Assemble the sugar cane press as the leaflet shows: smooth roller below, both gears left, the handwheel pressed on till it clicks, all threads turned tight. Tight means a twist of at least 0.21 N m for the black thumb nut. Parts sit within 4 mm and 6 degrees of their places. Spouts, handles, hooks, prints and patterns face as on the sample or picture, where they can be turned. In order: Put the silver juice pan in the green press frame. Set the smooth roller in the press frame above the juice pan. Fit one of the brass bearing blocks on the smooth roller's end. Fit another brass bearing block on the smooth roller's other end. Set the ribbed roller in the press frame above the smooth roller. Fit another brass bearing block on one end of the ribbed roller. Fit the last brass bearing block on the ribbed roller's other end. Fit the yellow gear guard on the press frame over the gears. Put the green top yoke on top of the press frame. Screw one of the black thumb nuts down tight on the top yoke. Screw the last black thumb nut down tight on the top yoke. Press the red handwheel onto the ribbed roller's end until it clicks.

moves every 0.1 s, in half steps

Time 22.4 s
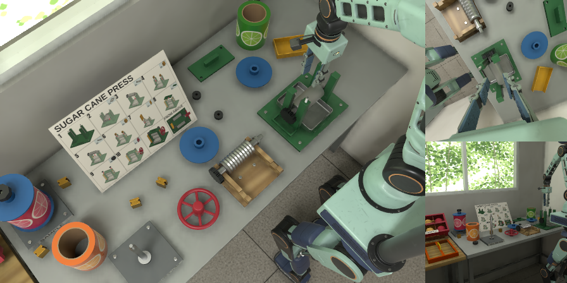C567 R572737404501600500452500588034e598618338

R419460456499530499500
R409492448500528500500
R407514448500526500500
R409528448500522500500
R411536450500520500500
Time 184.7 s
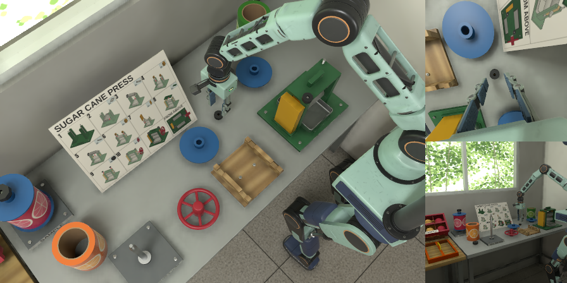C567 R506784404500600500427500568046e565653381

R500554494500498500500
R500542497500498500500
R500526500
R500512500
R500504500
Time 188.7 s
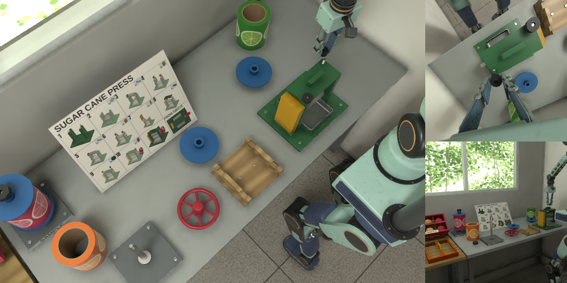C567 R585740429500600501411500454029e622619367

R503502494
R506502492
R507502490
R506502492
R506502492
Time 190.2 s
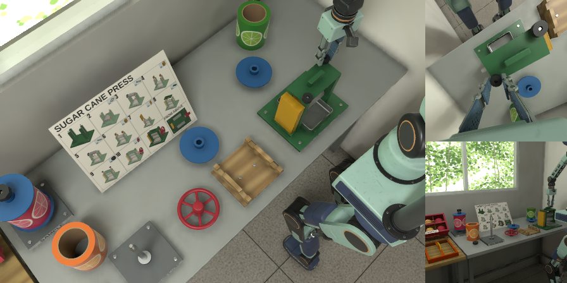C567 R587746426500600501411501454029e622619368

hold
R500502500500542500504
R500504500500582500500
R500504500500598500500
R499504499500600500500
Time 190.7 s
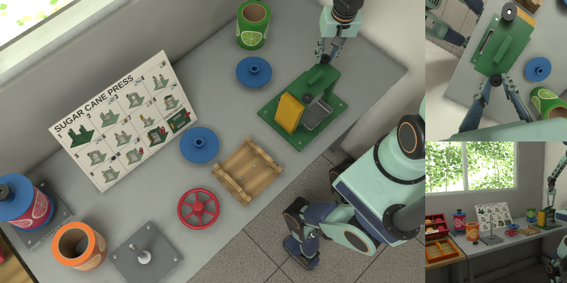C567 R587746426500600500401500510029e620619368

R497504500501598501500
R497504500501598499500
R497504500501600499500
R497504500501600501500
R497504500501598501500e497500503
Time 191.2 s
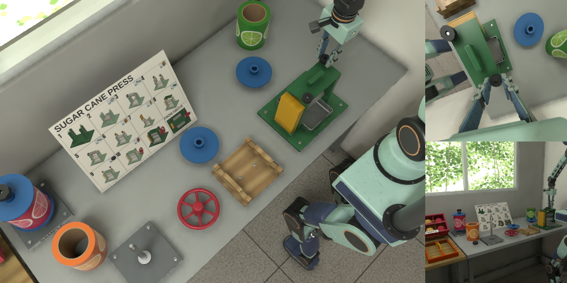C567 R588746426500600500449500586029e618619366

R497504500501598499500
R497504500503600500500
R496504501503600500500
R497504503503598500500
R497506503503592500500
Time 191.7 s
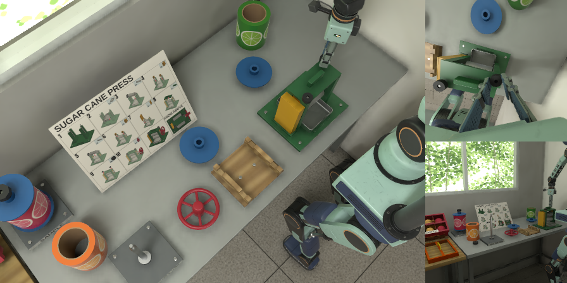C567 R588746426500600500538500593029e616619366

R497504503503560500500
hold
hold
hold
R499500501500500500500
hold
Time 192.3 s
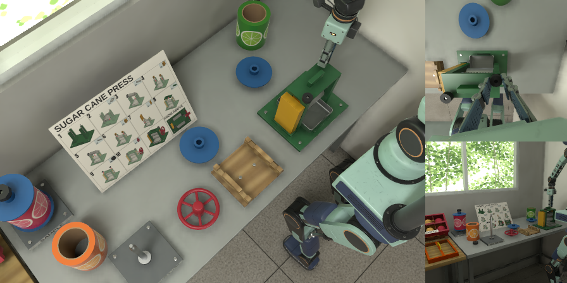C567 R588746426500600500553500585029e616619366

hold
hold
R500500500
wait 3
R500500500500500500511
hold
hold
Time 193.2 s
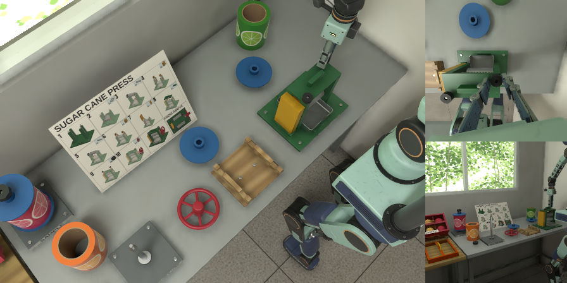C567 R587746425500600500553501585039e616619365

hold
R500500500501490499500
R499502501501452499500
R497504503500414500500
R499504501500398500500
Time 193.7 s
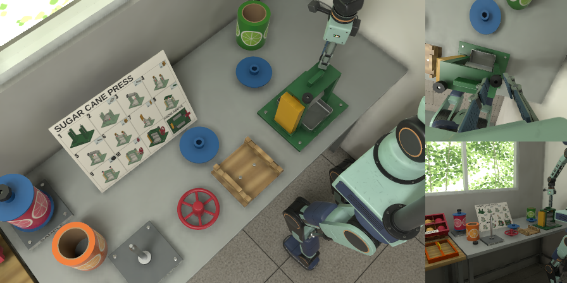C567 R587746426500600500521500598040e616619366

R500502500500394500500
R500500500500394500500
R500500500500394500500
R500500500497394500500
R500498500497396500500
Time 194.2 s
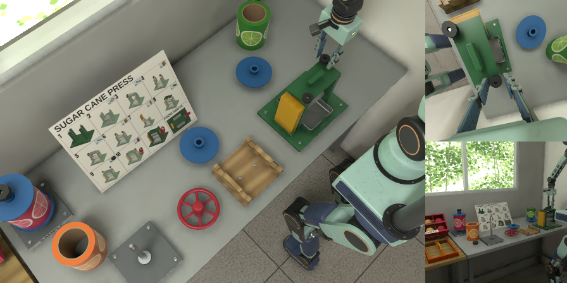C567 R587746426501600501436500577040e618619367

R500500500500396500500
R500500500500392500500
R500500500500392500500
R500500500499396501500
R500498500499394501500
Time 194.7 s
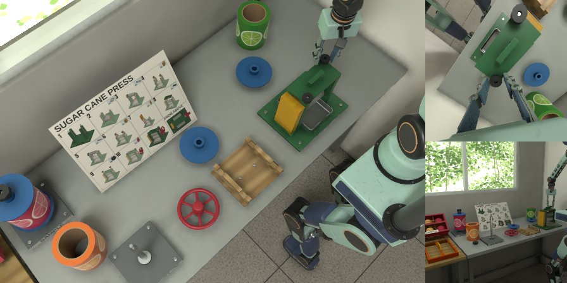C567 R587746426500600501403500477040e620619368

R500498500500394500500
R500500500500394500500e514502509
R500500500499394499500
R500500500500396500500
R499500499500396500500
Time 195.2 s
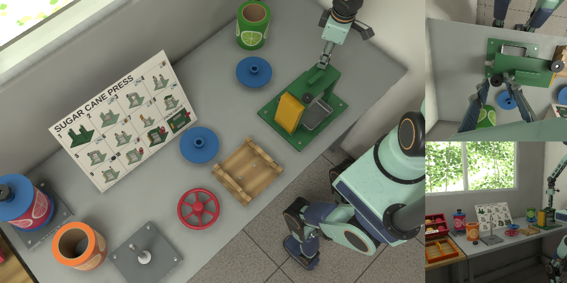C567 R587746426500600501467501405040e623619369

R500500500500394500500
R499500501500396500500
R500500500499394499500
R500500500499394499500
R500500500499394501500
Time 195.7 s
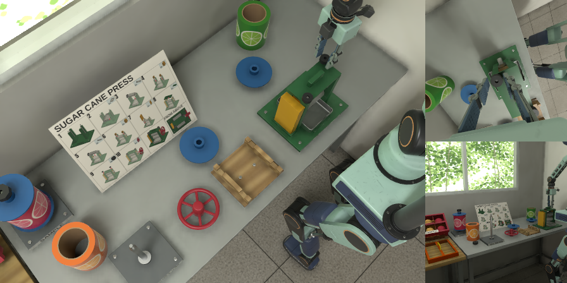C567 R587746426501600501563500422040e626620371

R500500500499396501500e522504509
R501500499500396500500
R500500500500404500500
R500500500500444500500
R499500501500482500500
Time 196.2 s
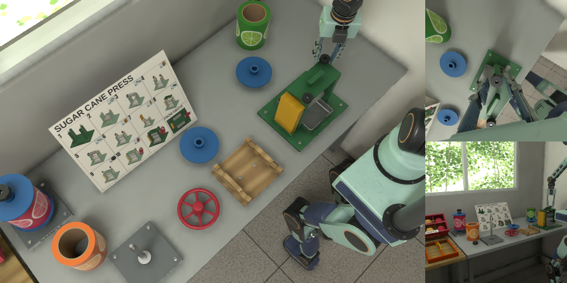C567 R587746426501600501600499495040e630621373

R500500500
R500500500500500500484
hold
hold
hold
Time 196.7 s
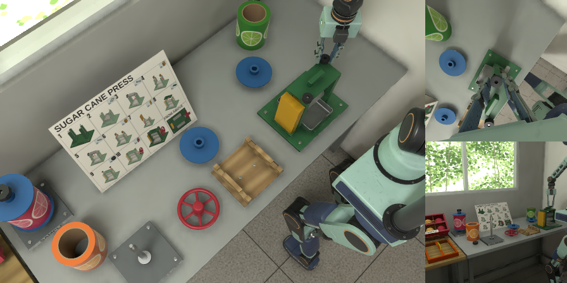C567 R588746426501600501600499496031e631621373

hold
hold
R497500500500510500492
R497500500500548500500
R497500500501586501500
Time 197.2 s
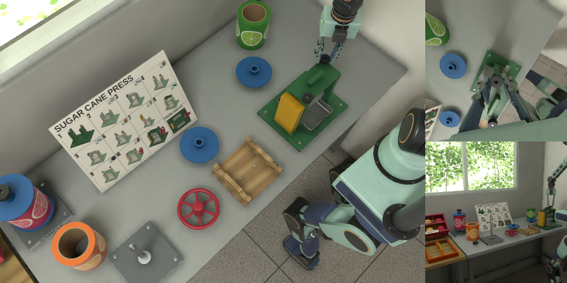C567 R588746426501600501598499481030e630621373

R497500500501602501500
R497500500500604500500
R497500500500604500500
R497500500501604501500
R496500501503604500500
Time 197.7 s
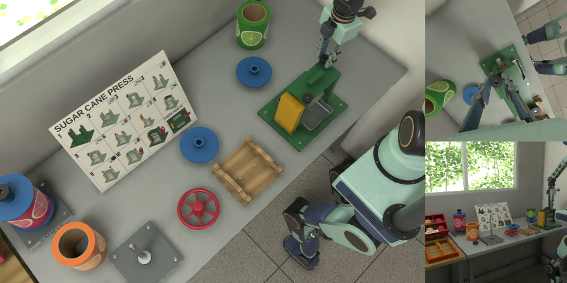C567 R588746426501600500549500413030e625620370

R496500501501604499500
R496500501503604500500
R496500501503604500500
R496500501503604500500
R497502503503602500500e496500499
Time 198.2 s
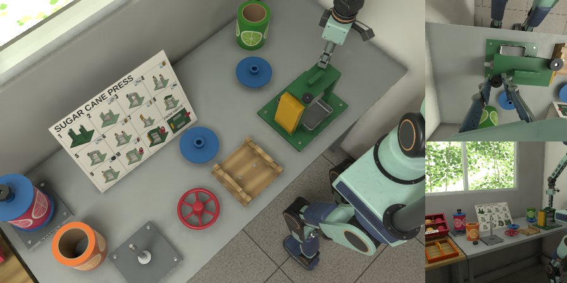C567 R588746426500600500446500416030e622619369

R497502503501604499500
R497502503501604499500
R497502503503604497500
R497502503503604497500
R499502504503604497500
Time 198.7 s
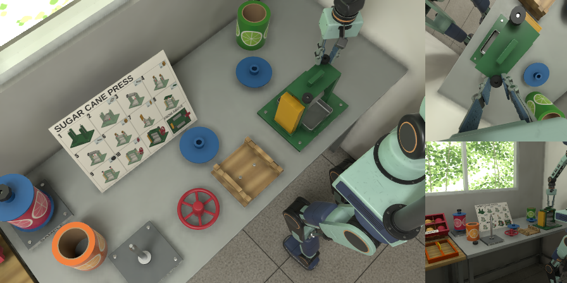C567 R587746425500600500400500499030e620619368

R499502504503604497500
R499502504503604497500
R499502504500604497500
R500502503500604497500
R500502503500602497500
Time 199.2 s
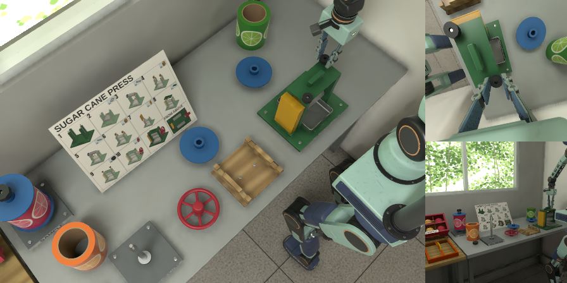C567 R587746425500600501443499582030e618619366

R500502503500606497500
R500502503500606497500
R500502503500604497500
R501502501501604499500e497500503
R501502501501604499500
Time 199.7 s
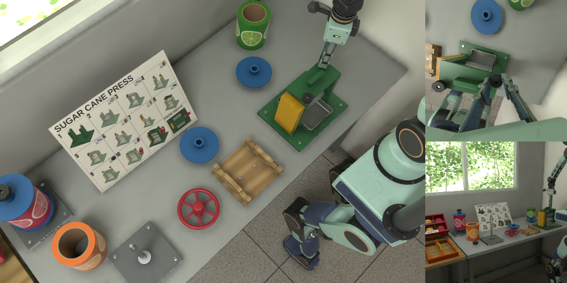C567 R587746426500600501528499596030e616619366

R501502501500592500500
R501502501500556500500
hold
hold
R500502500501500499511
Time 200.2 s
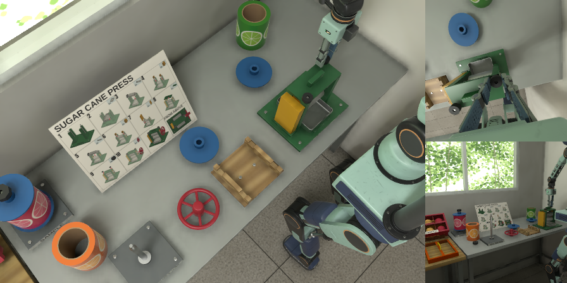C567 R587746426500600500574500568030e615619366

hold
hold
hold
hold
R500498500500470500500
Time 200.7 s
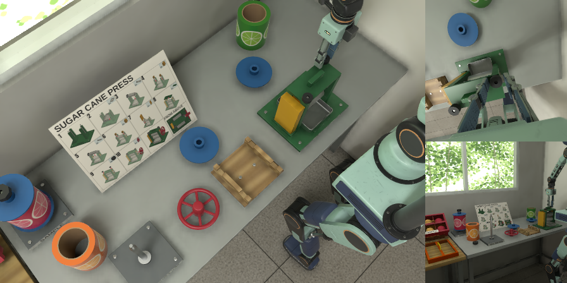C567 R587746426501600501574499568041e615619365

R500500500499426501500
R500500500497400500500
R500500500499392499500
R500500500500392500500
R500500500499392501500
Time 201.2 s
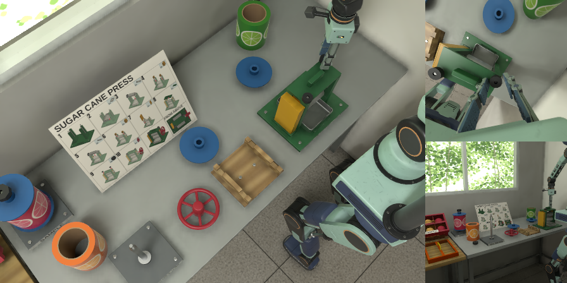C567 R587746426501600501495499600041e616619366

R500500500499394501500
R500500500500394500500
R500500500500394500500
R500500500500392500500
R500500500499392499500
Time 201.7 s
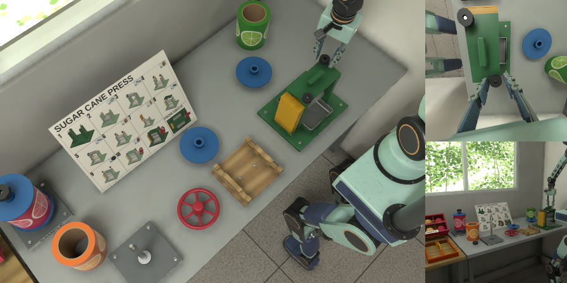C567 R587746426500600501412500548041e618619367

R500500500499392499500
R500500500499392501500
R500500500499394501500
R500500500500392500500e515502507
R500500500500392500500
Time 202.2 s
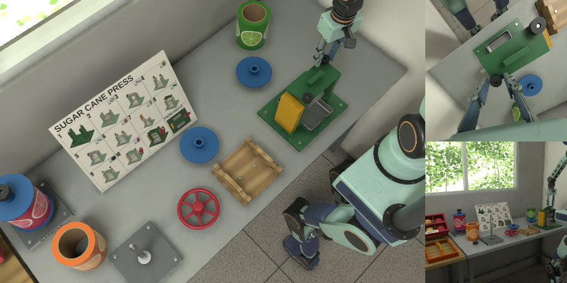C567 R587746426500600501409501458041e621619368

R500500500499394499500
R500500500499392499500
R500500500499392501500
R500500500499392501500
R500500500500392500500
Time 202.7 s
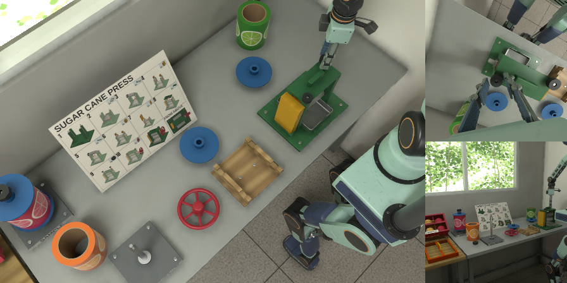C567 R587746426500600501499501400041e624620370

R499500501500392500500
R500500500500392500500
R500500500500392500500
R499500499500392500500
R500500500500394500500e522506512
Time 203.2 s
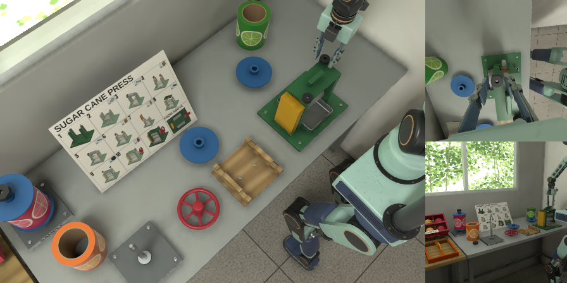C567 R587746426500600501585500447041e627620372

R500500500499392499500
R500500500499392499500
R499500499499420501500
R500500500499466501500
hold
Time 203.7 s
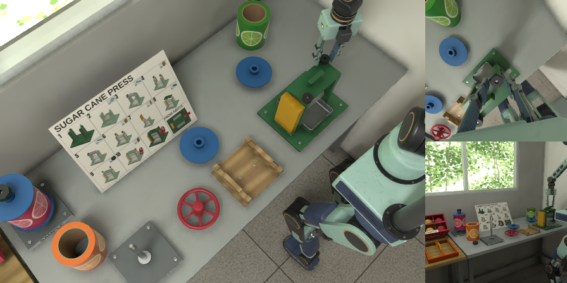C567 R587746426501600500598499522041e633622375

R500500500500500500483
hold
hold
hold
hold
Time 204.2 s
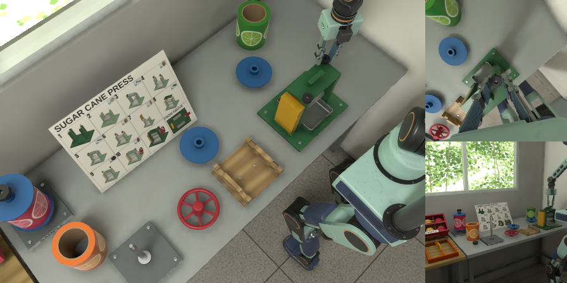C567 R588746426501600500598499522029e633622375

R497500500500528500494
R497500500500574500500
R497500500501602501500
R497500500501606499500
R497500500501608499500
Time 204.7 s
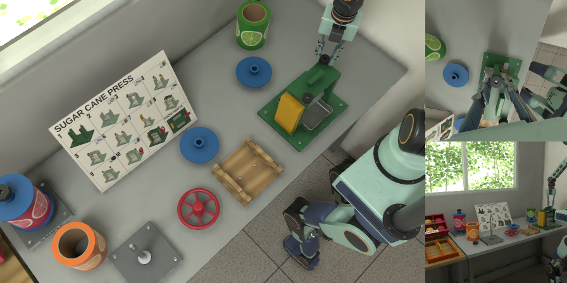C567 R588746426501600500590499457029e629621373

R497500500503610500500
R497500500500610500500
R497502500500608500500
R496502501503610500500
R496502501501608499500
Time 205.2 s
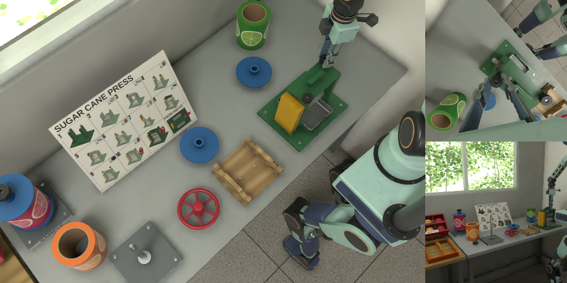C567 R588746426500600500510500401029e624620370

R496502501501610499500
R496502501503608500500
R496502501503610500500
R497502503503610500500e494500497
R497502503501608499500
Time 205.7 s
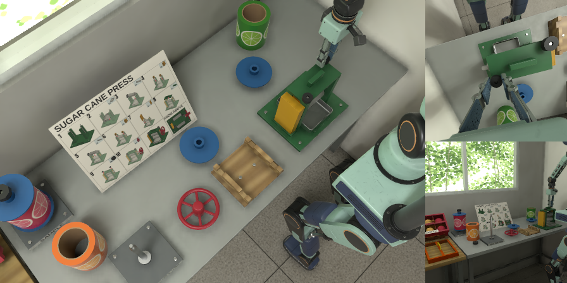C567 R588746425500600500420500440029e621619369

R497502503503608497500
R497502503503610497500
R499502504501610499500
R499502504501608499500
R499502504501610499500
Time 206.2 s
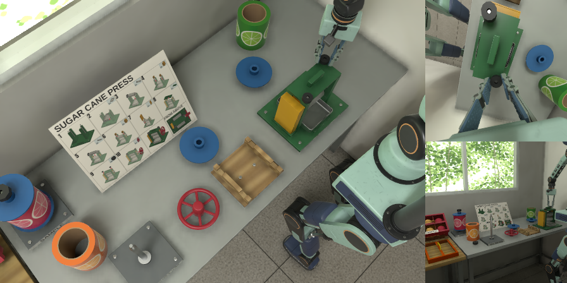C567 R587746425500600500407500537029e619619367

R499502504501610499500
R500502503501610499500
R500502503501608499500
R500502503501610499500
R500502503501610499500
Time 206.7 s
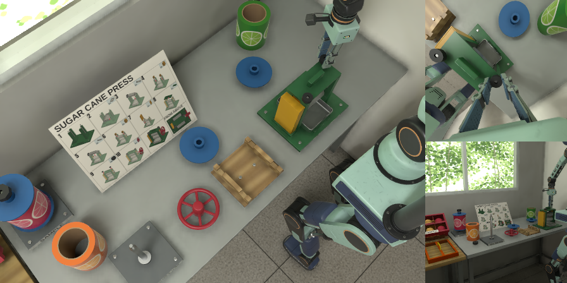C567 R587746426500600501485499599029e616619366

R501502501501608499500
R501502501501608499500e496500501
R501502501501608499500
R501502501501580499500
R500502500500536497500
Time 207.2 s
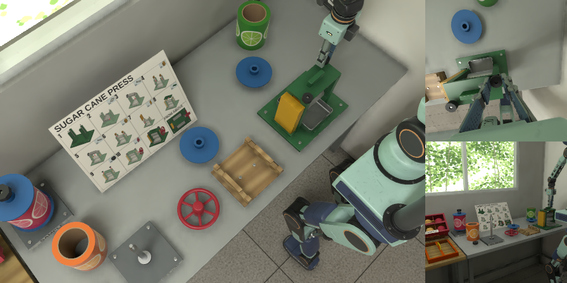C567 R587746426500600501571500570029e615619365

hold
hold
R500502500501498499512
hold
hold
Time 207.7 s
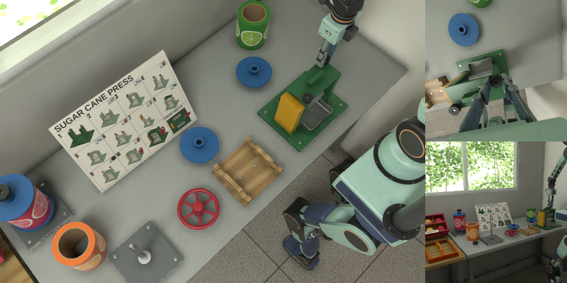C567 R587747426500600501574499568033e615619365

hold
hold
R500498500500472500500
R500500500499428499500
R500500500499400499500
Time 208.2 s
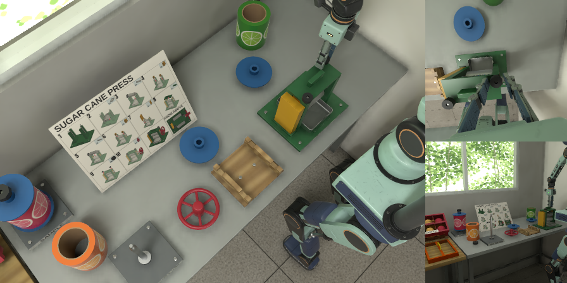C567 R587747426501600501553499584041e615619366

R500500500499394501500
R500500500499392501500
R500500500499392501500
R500500500500394500500
R500500500500390500500
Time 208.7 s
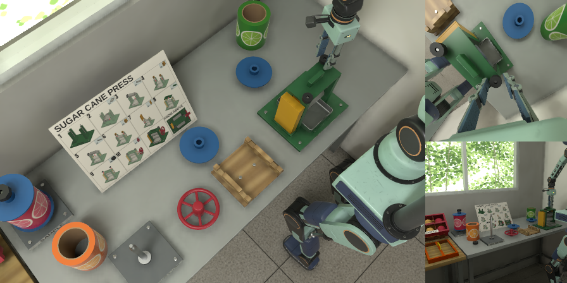C567 R587747426500600501456499590041e617619367

R500500500499392499500
R500500500499392499500
R500500500499394501500
R500500500499394501500
R500500500500390500500e515502507
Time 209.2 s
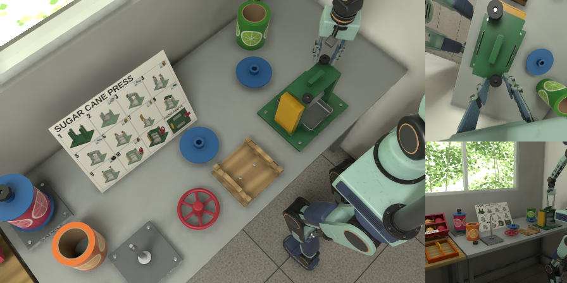C567 R587747426500600501402500519041e619619368

R500500500500392500500
R501500501499394499500
R500500500499392499500
R500500500499390501500
R500500500499392501500
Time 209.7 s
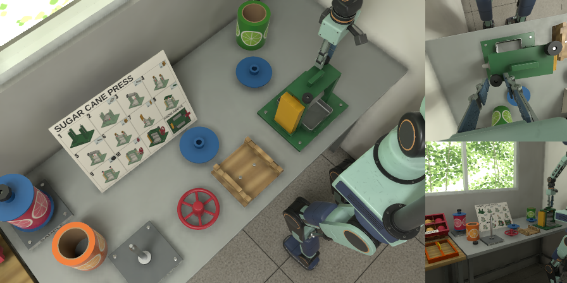C567 R587747426501600501442501419041e622620369

R500500500500392500500
R499500499500392500500
R500500500500392500500
R500500500500392500500
R500500500500394500500
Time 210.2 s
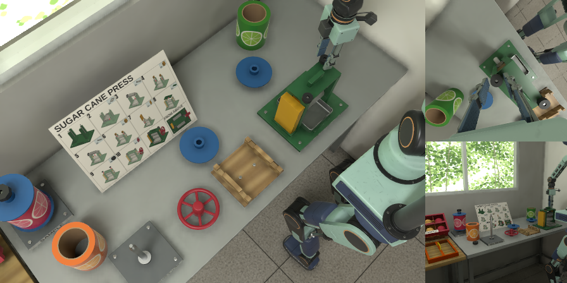C567 R587747426500600501539501408041e625620371

R500500500499392499500
R500500500499394499500e521506513
R500500500499394501500
R501500501499392501500
R500500500500392500500
